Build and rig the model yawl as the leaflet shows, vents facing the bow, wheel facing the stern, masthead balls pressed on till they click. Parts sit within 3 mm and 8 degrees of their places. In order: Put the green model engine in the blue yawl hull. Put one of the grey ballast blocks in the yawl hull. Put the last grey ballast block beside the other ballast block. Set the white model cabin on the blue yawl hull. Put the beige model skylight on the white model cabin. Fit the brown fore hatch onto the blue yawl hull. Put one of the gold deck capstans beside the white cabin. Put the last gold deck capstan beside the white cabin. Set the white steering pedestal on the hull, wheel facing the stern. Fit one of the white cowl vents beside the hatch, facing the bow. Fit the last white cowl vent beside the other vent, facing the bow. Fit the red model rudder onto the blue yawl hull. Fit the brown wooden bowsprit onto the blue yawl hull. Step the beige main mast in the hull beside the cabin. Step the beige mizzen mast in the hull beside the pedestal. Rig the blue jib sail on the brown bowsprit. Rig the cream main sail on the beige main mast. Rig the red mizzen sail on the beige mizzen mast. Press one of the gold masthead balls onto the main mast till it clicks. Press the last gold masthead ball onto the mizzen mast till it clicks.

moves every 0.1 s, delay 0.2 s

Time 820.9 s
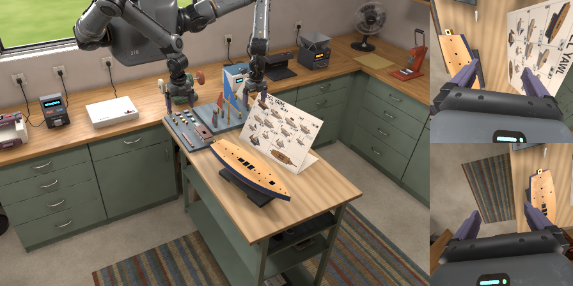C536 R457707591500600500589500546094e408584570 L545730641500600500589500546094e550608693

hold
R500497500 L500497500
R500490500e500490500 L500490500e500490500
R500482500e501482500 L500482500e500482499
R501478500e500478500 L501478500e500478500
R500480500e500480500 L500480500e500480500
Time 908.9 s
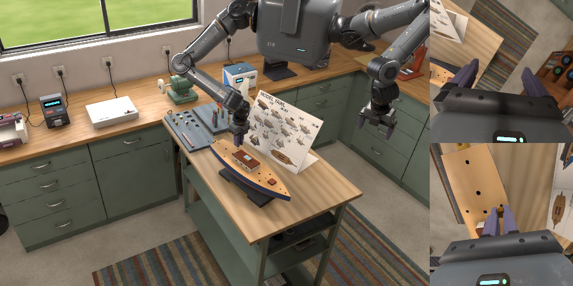C536 R525767604500600500577500563014e459673631 L647693531520594528577503436094e677577546

R500505500
hold
hold
hold
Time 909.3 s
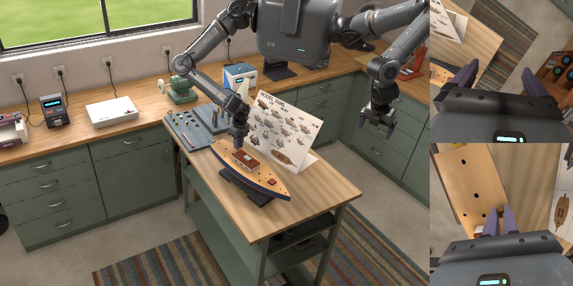C536 R525770604500600500577500564014e460675632 L647693531520594528577503436094e677577546

R500502500
R500503500
R500504500
R500504500500500500518
hold
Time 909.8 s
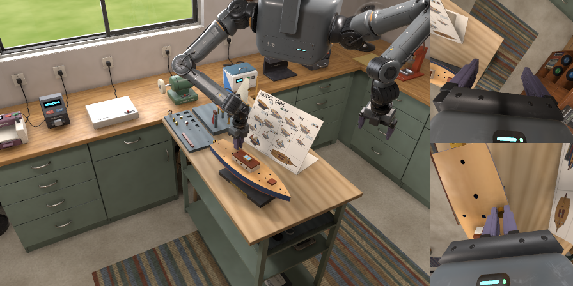C536 R525771604500600500577500564014e460675632 L647693531520594528577503436094e677577546

hold
hold
hold
hold
hold
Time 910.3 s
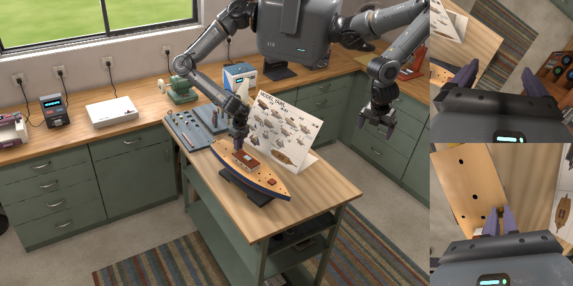C536 R525772604500600500577500564014e460675632 L647693531520594528577503436094e677577546

hold
R500499500
R500494500
R499488501
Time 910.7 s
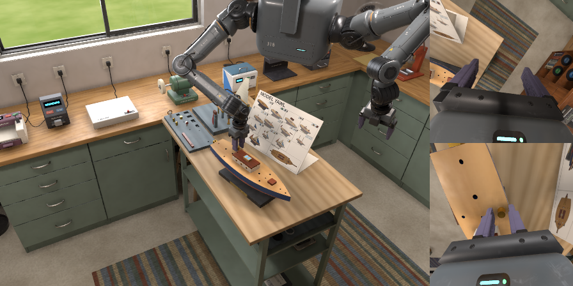C536 R525772604500600500577500564032e460675632 L647693531520594528577503436094e677577546

R493484507
R487485517
R477493529500501500500
R469500538500502500500
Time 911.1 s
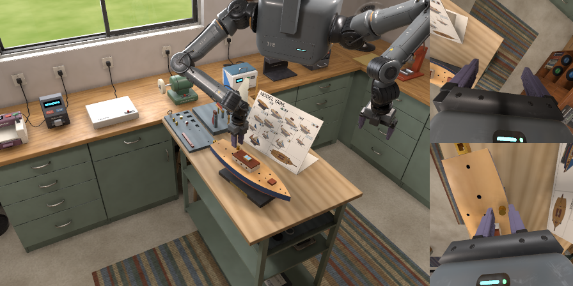C536 R523767605500600500577500564032e458673633 L647693531520594528577503436094e677577546

R466503543500503500500e476474552
R466503541500503500500
R466504541500503500500
R466505543500503500500
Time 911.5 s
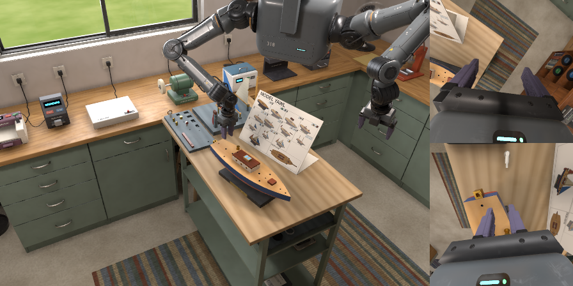C536 R509766623500600500579500561032e449665652 L647693531520594529577503436094e677577546

R467507542499503500500
R467508541499503499500
R467509543500504499500
R467511542500504500500
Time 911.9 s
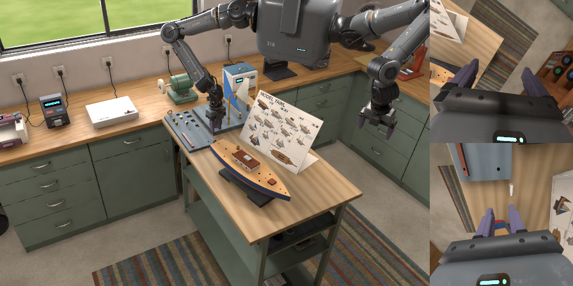C536 R495769642500600500582500557032e445652674 L647693531520594529577503436094e677577546

R469512542500504500500
R470512542500504500500
R470513543500503500500
R470513544499503500500
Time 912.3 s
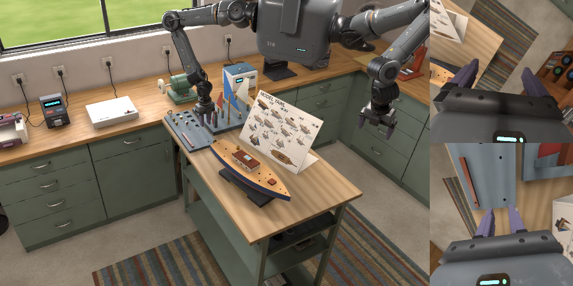C536 R482773658500600500585500552032e445641688 L647693531520594529577503436094e677577546

R469512543499504500500
R469511543500504500500
R469511543
R470511544
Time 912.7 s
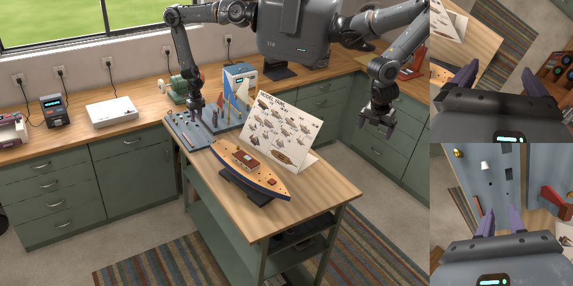C536 R467779680500600499588500547032e447637693 L647693531520594529577503436094e677577546

R470510543
R469510542
R471510540
R475509535
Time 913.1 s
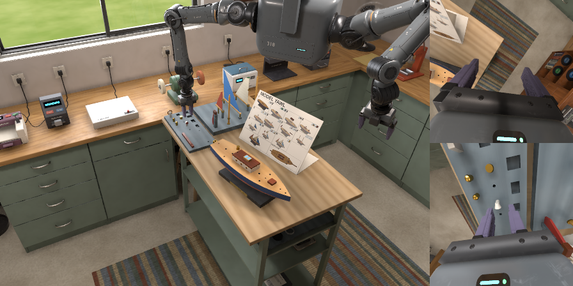C536 R454784699500600499589500546032e448638694 L647693531520594528577503436094e677577546

R482507525
R489505515
R495503506
hold
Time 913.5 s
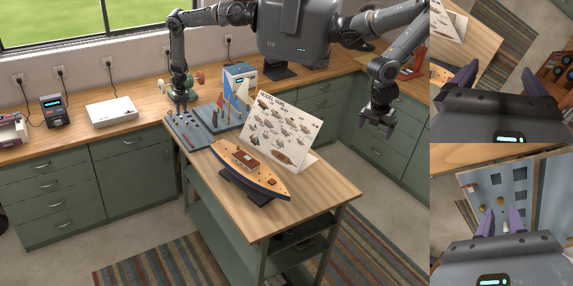C536 R444788713500600499589500546032e449644694 L647693531520594528577503436094e677577546

R500500500
hold
R500501500
R500505500
R500511500
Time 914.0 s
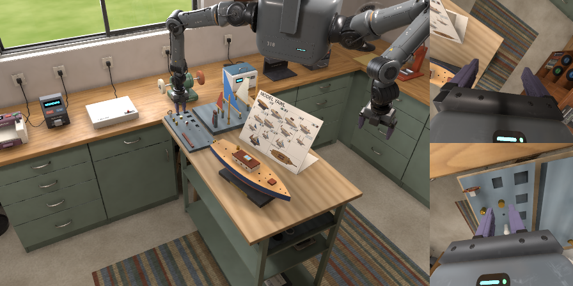C536 R444788714500600500589500546032e449646694 L647693531520594528577503436094e677577546

R501519500
R500524500
R500520500
R500513500
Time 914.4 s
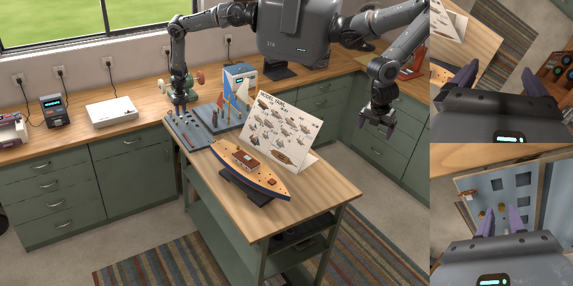C536 R443795714500600499589500546032e450651692 L647693531520594528577503436094e677577546

hold
hold
R500500500
R500500500500500500468
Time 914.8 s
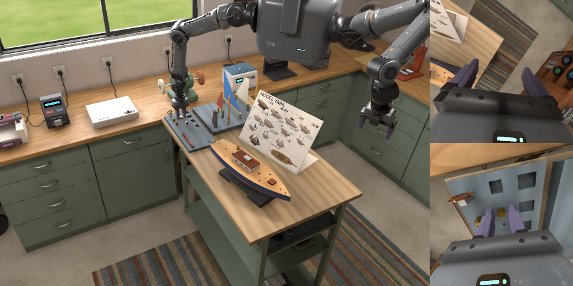C536 R444799714500600500589500546032e453658691 L647693531520594528577503436094e677577546

hold
hold
hold
hold
hold
